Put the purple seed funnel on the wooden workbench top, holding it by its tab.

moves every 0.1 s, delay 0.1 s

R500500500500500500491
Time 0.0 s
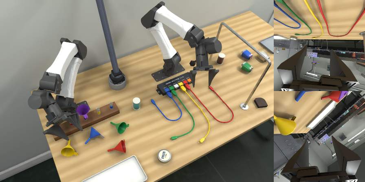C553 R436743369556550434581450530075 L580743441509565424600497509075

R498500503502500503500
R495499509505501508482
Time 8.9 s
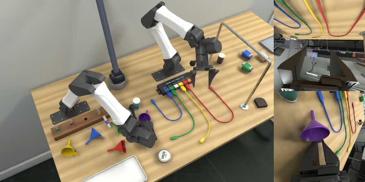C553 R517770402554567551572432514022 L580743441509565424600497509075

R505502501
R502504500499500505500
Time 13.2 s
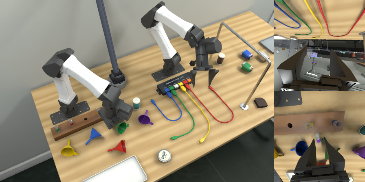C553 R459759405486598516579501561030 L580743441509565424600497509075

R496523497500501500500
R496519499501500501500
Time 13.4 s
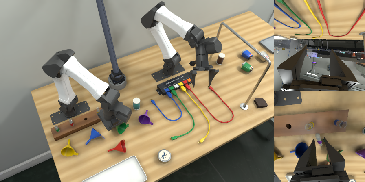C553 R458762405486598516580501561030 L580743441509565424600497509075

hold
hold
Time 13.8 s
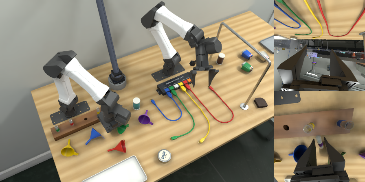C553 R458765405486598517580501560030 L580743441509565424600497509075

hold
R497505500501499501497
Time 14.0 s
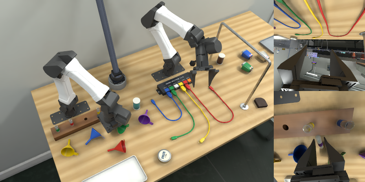C553 R458765405486598516580501560027 L580743441509565424600497509075

R497505500
R497505500501500501497
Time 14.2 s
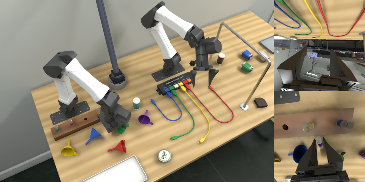C553 R458765405486598517580501561024 L580743441509565424600497509075

hold
R497504500501500501497
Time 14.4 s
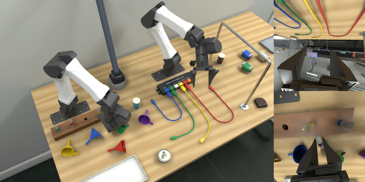C553 R458765405486598517580501561021 L580743441509565424600497509075

hold
R497504500501500501497
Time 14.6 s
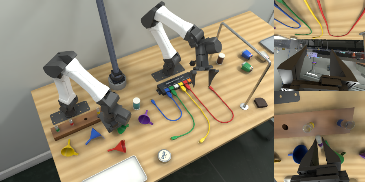C553 R458765405486598517580501560018 L580743441509565424600497509075

hold
R497504500501500501497
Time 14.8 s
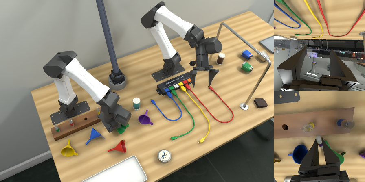C553 R458765405486598517580501560015 L580743441509565424600497509075

hold
R497504501501499501497
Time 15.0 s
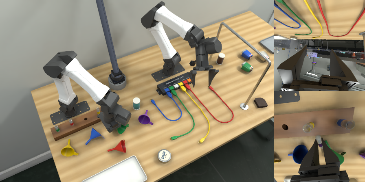C553 R458765405486598517580501560014 L580743441509565424600497509075

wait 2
R499492500 L495494499500499501495
R501479500501497499500 L487488497500499502489
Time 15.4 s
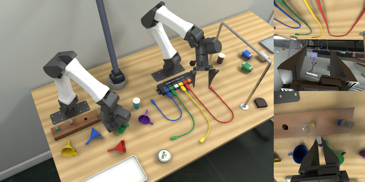C553 R458765405486598517580501560014 L580743441508565424600497508070

R507468501500490492500 L471480490497505504500
R514459501499482482500 L454471483494513506495
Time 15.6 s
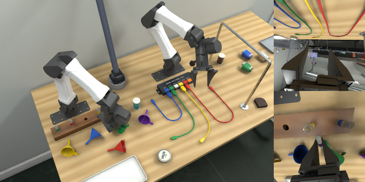C553 R457765405486597517580501561014 L579743440508565424600497508064

R521459500496474470500 L439461476489524507500
R525462501494467461500 L429457471485535507495
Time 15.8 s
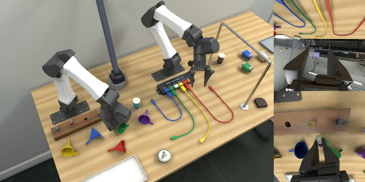C553 R460759404493599515575495566014 L572739437501563422600499500059

R527467500492464457500 L424456466481542508500
R530470498491463455500 L423458465478547509495
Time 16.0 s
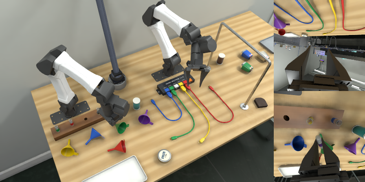C553 R462755405504599512567488573014 L566735434491559420599500489054

R532474497490462454500 L425461466477549509500
R534476498490461454500 L429464468476550509494
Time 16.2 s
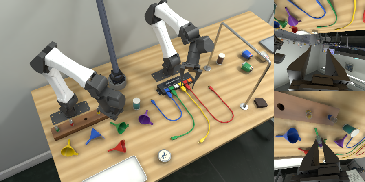C553 R466750404525596510550479584014 L554730429469551420594504466049

R538475498489460453500 L430466468475550509500
R541473498488460451500 L429467469474550509495
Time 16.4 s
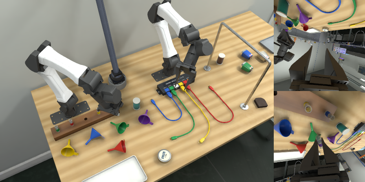C553 R468748404537592511537475589014 L547729426455546423587506452043

R543472498487460450500 L427468468474548509500
R545472499487460449500 L425471467475545510500
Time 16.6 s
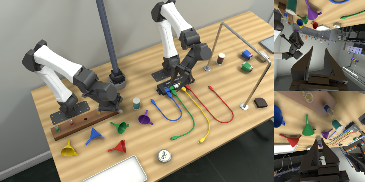C553 R473744404555582514514474595014 L536726422434536434572505431038

R546474499487461450500 L424480468480539510500
R546478499487462451500 L426491470486532509500
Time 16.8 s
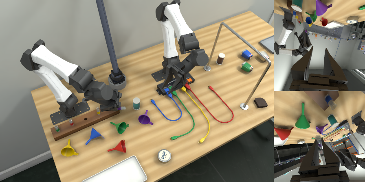C553 R477742403564575518500476597014 L529725420424530443561504421038

R545482499488464455500 L435499473492521507500
R541487499489468459500 L446505477496511504500
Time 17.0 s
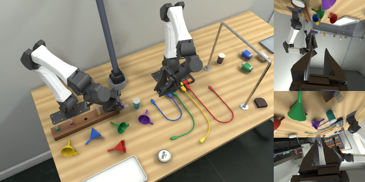C553 R481741403573563525483481597014 L519725416415524454548501412038

R533494500492475468500 L459508484499505503500
R524502500495482478500 L471511490501502501500
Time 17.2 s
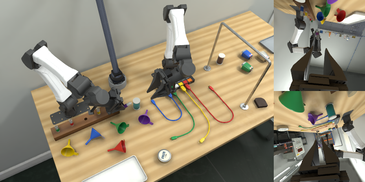C553 R487739403580550534466491594014 L509725414410521462539500408038

R515504501 L483511493
R509502501499493491500
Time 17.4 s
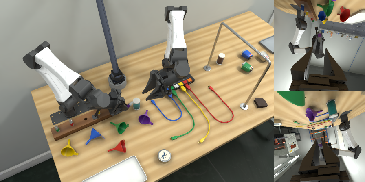C553 R489740403581545538460494591014 L506726413410521463538501408038

hold
hold
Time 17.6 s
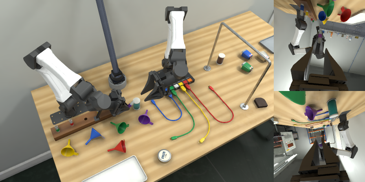C553 R490740403581543540458496591014 L505726412410521462539501408038

R502502500
hold
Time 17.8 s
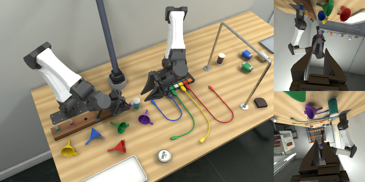C553 R491739403582542540457497590014 L505726412410521462539501408038

hold
hold
L495506495501498500497
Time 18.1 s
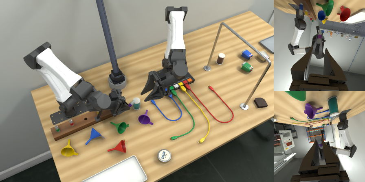C553 R491739403582542540457497590014 L505726412410521462539500408038

L491505491500497501500
L482506487500497502497
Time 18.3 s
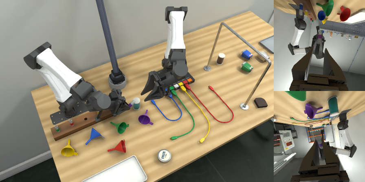C553 R491739403582541540457497590014 L505726412410521462539500408035

L475508484500497503500
L471511484
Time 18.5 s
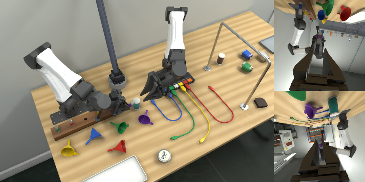C553 R491739403582541540457497590014 L503726411410520461539500408032

L471511484500498503500
L473505483499498502500
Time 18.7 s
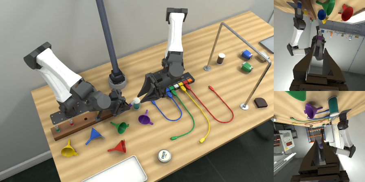C553 R491739403582541540457497590014 L500727410410520462539501408032

L475497481497498502500
L479495484497499502497
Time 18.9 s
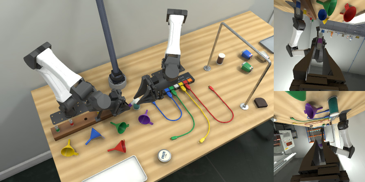C553 R491739403582541540457497590014 L495729408409519462539502408032

L482494487497499501500
L487492488
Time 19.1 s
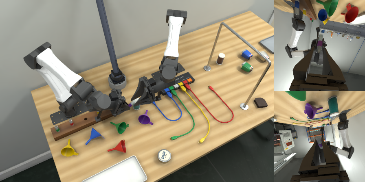C553 R491739403582541540457497590014 L492730407409519463539502408029

hold
L494491491497499501500
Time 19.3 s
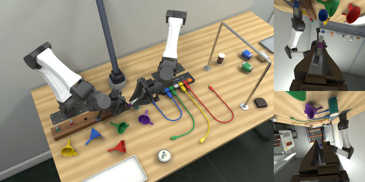C553 R491739403582541540457497590014 L491730406409519463538502408029

L497493492497499501497
L497493492
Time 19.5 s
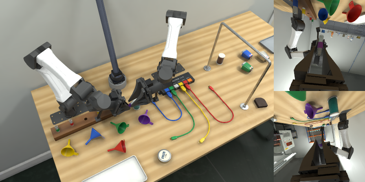C553 R491739403582541540457497590014 L490729406409518462539501408026

L497493493498499501497
hold
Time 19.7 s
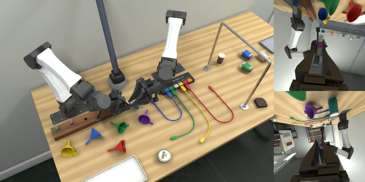C553 R491739403582541540457497590014 L490729406409518462539501408023

L497493493498499501497
hold
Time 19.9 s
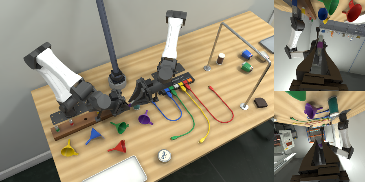C553 R491739403582541540457497590014 L490729406409518462539501408020

L497494493498500501497
hold
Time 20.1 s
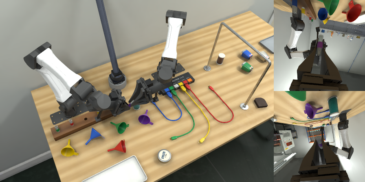C553 R491739403582541540457497590014 L490729406409518462539501408017

L497494494498500501497
hold
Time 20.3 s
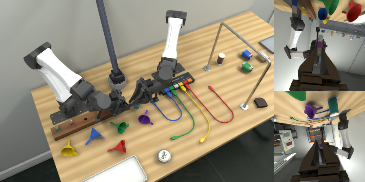C553 R491739403582541540457497590014 L490729406409518462539501408014

L498493494498499501497
hold
L498493494498499501497
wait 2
R500504502500498500528
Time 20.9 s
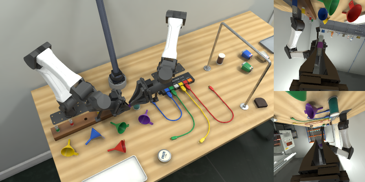C553 R491739403582541540457497590014 L490729406409518462539501408014

hold
hold
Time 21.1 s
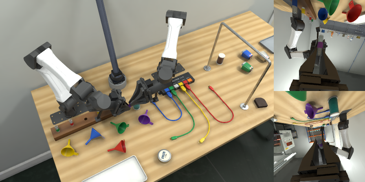C553 R491739403582541540457497590038 L490729406409518462539502408014

hold
R500504501501499500500
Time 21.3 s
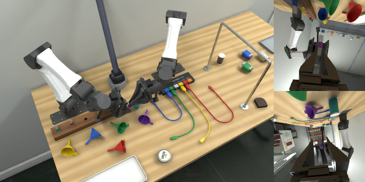C553 R491739403582542540457498590042 L490729406409518462539502408014

hold
R499504502
R498505503501498500500
R495501502
R491493500
R484486492501500500500
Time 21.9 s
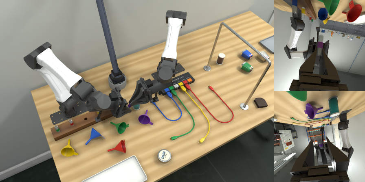C553 R491739402582542540457498590042 L490729406409518462539502408014

R476480480502505501500
R470474464501513502500 L498493493
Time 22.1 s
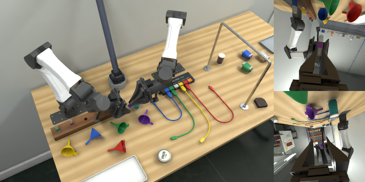C553 R488740401581543539459496591042 L490729406409518462539502408014

R464473447500521502500
R458479438501528504533 L496494491498498500500
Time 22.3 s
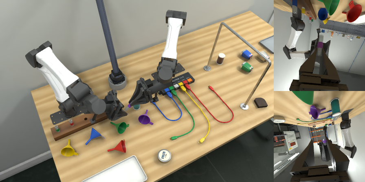C553 R485736394584543532466496594042 L490729406409518462539502408014

R452487434504533506500 L492494490499496500500
R448494435507536508500 L485499489503493497500
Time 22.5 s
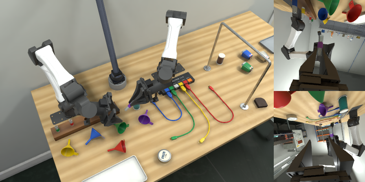C553 R479734384587545519481495598075 L490729406409518462539501408014

R445498436508537508500 L475507491508490493500
R441500436508539508500 L464514493514487488500
